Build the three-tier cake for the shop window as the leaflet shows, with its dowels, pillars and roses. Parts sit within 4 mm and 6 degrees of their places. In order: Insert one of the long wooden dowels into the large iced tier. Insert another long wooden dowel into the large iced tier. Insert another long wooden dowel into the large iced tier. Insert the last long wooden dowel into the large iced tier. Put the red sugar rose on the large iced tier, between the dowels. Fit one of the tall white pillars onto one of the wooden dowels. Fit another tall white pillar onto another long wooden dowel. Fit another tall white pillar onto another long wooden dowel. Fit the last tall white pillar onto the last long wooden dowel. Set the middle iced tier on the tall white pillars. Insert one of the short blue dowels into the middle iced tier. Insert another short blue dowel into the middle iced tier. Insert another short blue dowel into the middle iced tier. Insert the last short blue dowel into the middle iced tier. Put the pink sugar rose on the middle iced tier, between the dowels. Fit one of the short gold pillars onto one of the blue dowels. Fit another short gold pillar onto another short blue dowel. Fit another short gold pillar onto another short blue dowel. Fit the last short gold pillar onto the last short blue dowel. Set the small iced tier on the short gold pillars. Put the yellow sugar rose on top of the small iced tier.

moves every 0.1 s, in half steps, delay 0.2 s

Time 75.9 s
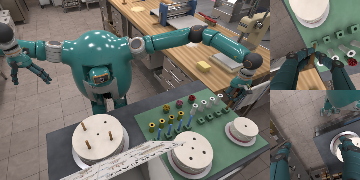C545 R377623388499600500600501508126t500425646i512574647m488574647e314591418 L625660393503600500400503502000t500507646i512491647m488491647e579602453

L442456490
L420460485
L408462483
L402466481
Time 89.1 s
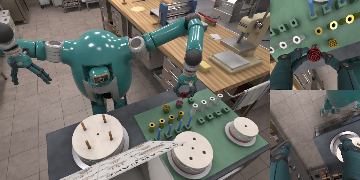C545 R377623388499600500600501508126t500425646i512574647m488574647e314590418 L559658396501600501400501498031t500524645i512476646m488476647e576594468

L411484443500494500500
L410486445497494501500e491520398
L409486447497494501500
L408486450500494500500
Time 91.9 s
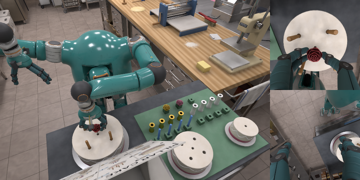C545 R377623388499600500600501508126t500425646i512574647m488574647e314591418 L451657346500600503403501477031t500524645i512476646m488476647e517608378

L499518502
L500526500
L500532500
L500526500
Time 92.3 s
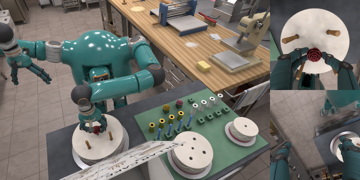C545 R377623388499600500600501508126t500425646i512574647m488574647e314591418 L451661346500600503403501477031t500524645i512476646m488476647e517611378

L500516500
hold
hold
hold
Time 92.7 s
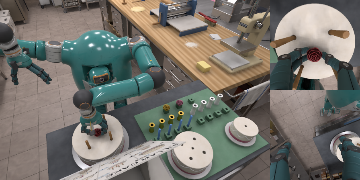C545 R377623388499600500600501508126t500425646i512574647m488574647e314591418 L451666346500600503403501477031t500524645i512476647m488476647e517613378

Lt500495499i500504499m500505499
L501496498t500501500i500501500m500501500
L501488498t500501500i500498500m500499500
L500476500t500502500i500497500m500497500
L502460501500498500500t500503500i500496500m500496500
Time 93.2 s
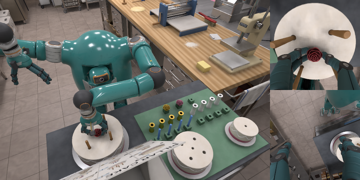C545 R377623388499600500600501508126t500425646i512574647m488574647e314591418 L451665346500600503403501477033t500526646i512475647m488476647e517612378

L506446502500496500500t500503500i500496500m500496500e502464507
L521434506500490500500i500498500
L540432514500486500500
L561452520501484498500t500501500
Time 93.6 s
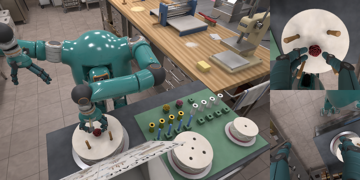C545 R377623387499600500600501508126t500425646i512574647m488574647e314591418 L452657346500600503403501475039t500529646i512472647m488472647e518608379

L578472527500482500500
L591488532500478500500
L600494535500474500500
L602502536503472499500
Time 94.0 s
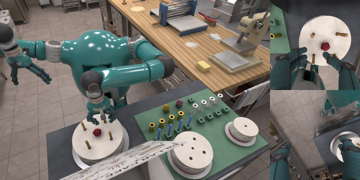C545 R377623387499600500600500508126t500425646i512574647m488574647e314590418 L467646351500600502408501462042t500530646i512471647m488471647e534602386

L604510537503472499500
L602514536501472498500
L602514536500470500500
L602514536500470500500
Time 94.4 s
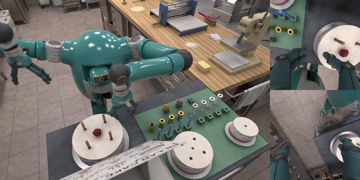C545 R377623387500600500600500508126t500425646i512574647m488574647e314590418 L489647359500600502418501443042t500530646i512471647m488471647e554603399

L602514536501470498500e565494586
L600516535501468498500e555492589
L600516535501468498500e551496593
L602516536500470500500e541492596
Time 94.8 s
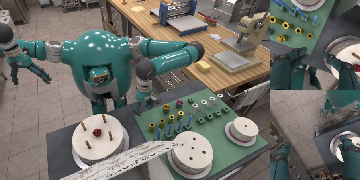C545 R377623388500600500600500508126t500425646i512574647m488574647e314591418 L512650367500600502434501425042t500530646i512471647m488471647e569602418

L602520536500470500500e533494595
L604518537499470497500
L602520536499470497500
L602522536501472498500
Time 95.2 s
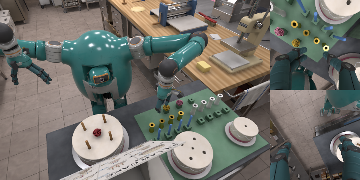C545 R377623388500600500600500508126t500425646i512574647m488574647e314591418 L532654374499600501451501413042t500530646i512471647m488471647e576601434

L603520534500474500500
L603522534500474500500
L600524535501476498500
L596528536499480497500
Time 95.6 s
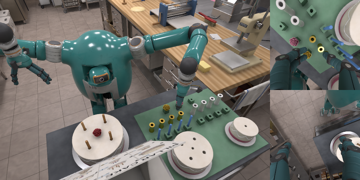C545 R377623387499600500600500508126t500425646i512574647m488574647e314590418 L554659382499600501471500404042t500530646i512471647m488471647e578599453

L583530531499484497500
L558532521501490498500
L532532511500494500500
L514520503
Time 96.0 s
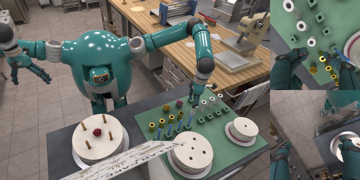C545 R377623388499600500600501508126t500425646i512574647m488574647e314590418 L577665390500600500487500401042t500530646i512471647m488471647e577596464

hold
hold
hold
L500500500
L500504500t500495500i500505500m500505500
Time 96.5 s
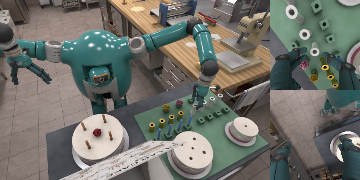C545 R377623388499600500600501508126t500425646i512574647m488574647e314590418 L579669391500600500489500401042t500530646i512471647m488471647e577596464

L497518501t500494500m500506500
L494534500t500494500i500505500m500506500
L496540500t500494500i500505500m500506500
L497536501t500494500i500505500m500506500
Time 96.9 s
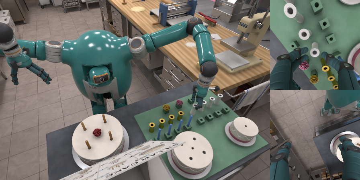C545 R377623388499600500600501508126t500425646i512574647m488574647e314590418 L579673391500600500489500401032t500525646i512475647m488476647e577597463

L500522500t500494500i500505500m500506500
Lt500494500i500505500m500506500
L500500500t500494500i500505500m500506500
Lt500500499i500500499m500507499
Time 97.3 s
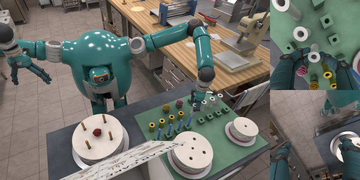C545 R377623388499600500600501508126t500425646i512574647m488574647e314590418 L579678391500600500489500401020t500518646i512480647m488483647e577598462

Lt500495498i500504498m500504498
Lt500490496i500507498m500506497
Lt500488496i500508498m500506497
Lt500491497i500506499m500505498
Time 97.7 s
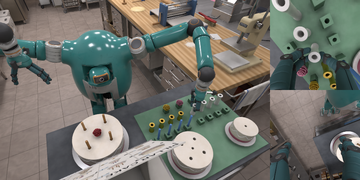C545 R377623388499600500600501508126t500425646i512574647m488574647e314590418 L579678391500600500489500401018t500518646i512481646m488485647e577598462

Li500507498
Lm500506498
L500496500t500491497
L500480500500502500500
